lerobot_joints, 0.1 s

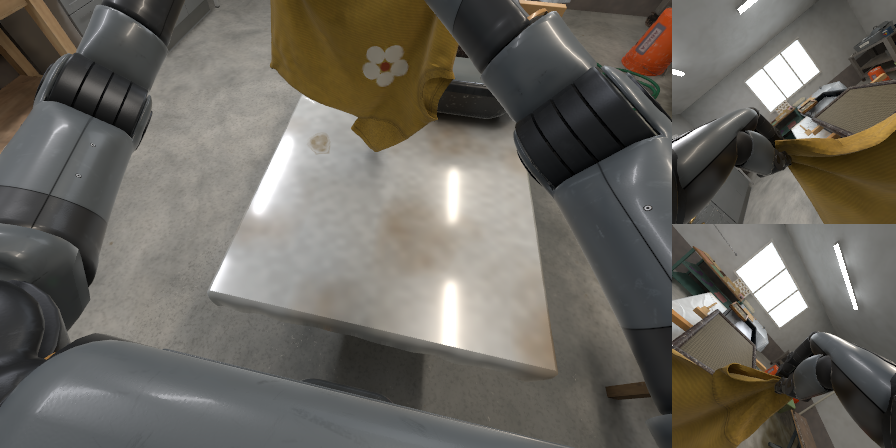R joints 88 10 -41 49 0 -84 49, 788 -32 1263, 42 -37 -83, 85 -15 50, 0, tips 16 42 124, 24 53 125, 6 51 126, -13 48 121. L joints 70 41 -20 57 48 -52 4, 851 304 1217, 49 -9 -87, -86 14 -50, 0, tips 16 -47 122, 24 -56 126, 6 -45 124, -13 -47 121. Torso joints 661. Base. Head 12 57. Camera 119 15 1402, 53 11 -84, 21 -98 0
{"right_j1.pos": 87.6, "right_j2.pos": 9.5, "right_j3.pos": -40.8, "right_j4.pos": 49.4, "right_j5.pos": -0.4, "right_j6.pos": -83.7, "right_j7.pos": 49.0, "right_grip.pos": 0, "right_thumb_x.pos": 16.1, "right_thumb_y.pos": 41.6, "right_thumb_z.pos": 124.2, "right_index_x.pos": 24.0, "right_index_y.pos": 52.9, "right_index_z.pos": 125.3, "right_middle_x.pos": 5.6, "right_middle_y.pos": 51.2, "right_middle_z.pos": 126.2, "right_ring_x.pos": -12.7, "right_ring_y.pos": 48.1, "right_ring_z.pos": 120.5, "left_j1.pos": 69.6, "left_j2.pos": 40.5, "left_j3.pos": -20.5, "left_j4.pos": 56.6, "left_j5.pos": 47.7, "left_j6.pos": -51.8, "left_j7.pos": 4.2, "left_grip.pos": 0, "left_thumb_x.pos": 16.4, "left_thumb_y.pos": -46.5, "left_thumb_z.pos": 122.4, "left_index_x.pos": 24.2, "left_index_y.pos": -55.8, "left_index_z.pos": 126.4, "left_middle_x.pos": 5.6, "left_middle_y.pos": -44.6, "left_middle_z.pos": 123.7, "left_ring_x.pos": -12.6, "left_ring_y.pos": -47.4, "left_ring_z.pos": 121.3, "t1.pos": 661.0, "forward.pos": 0.0, "left.pos": 0.0, "turn_left.pos": 0.0, "pan.pos": 12.1, "tilt.pos": 57.0}

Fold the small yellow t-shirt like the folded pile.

{"right_j1.pos": 86.7, "right_j2.pos": 9.8, "right_j3.pos": -40.7, "right_j4.pos": 51.2, "right_j5.pos": -0.9, "right_j6.pos": -84.7, "right_j7.pos": 49.1, "right_grip.pos": 0, "right_thumb_x.pos": 22.6, "right_thumb_y.pos": 81.3, "right_thumb_z.pos": 101.9, "right_index_x.pos": 22.0, "right_index_y.pos": 29.6, "right_index_z.pos": 113.6, "right_middle_x.pos": 5.6, "right_middle_y.pos": 35.8, "right_middle_z.pos": 118.0, "right_ring_x.pos": -12.2, "right_ring_y.pos": 47.9, "right_ring_z.pos": 120.4, "left_j1.pos": 68.1, "left_j2.pos": 41.0, "left_j3.pos": -20.1, "left_j4.pos": 58.7, "left_j5.pos": 47.3, "left_j6.pos": -52.1, "left_j7.pos": 5.0, "left_grip.pos": 0, "left_thumb_x.pos": 23.1, "left_thumb_y.pos": -80.4, "left_thumb_z.pos": 102.3, "left_index_x.pos": 22.1, "left_index_y.pos": -27.8, "left_index_z.pos": 113.6, "left_middle_x.pos": 5.6, "left_middle_y.pos": -36.3, "left_middle_z.pos": 118.3, "left_ring_x.pos": -12.1, "left_ring_y.pos": -47.4, "left_ring_z.pos": 121.3, "t1.pos": 661.0, "forward.pos": 0.0, "left.pos": 0.0, "turn_left.pos": 0.0, "pan.pos": 12.1, "tilt.pos": 57.0}
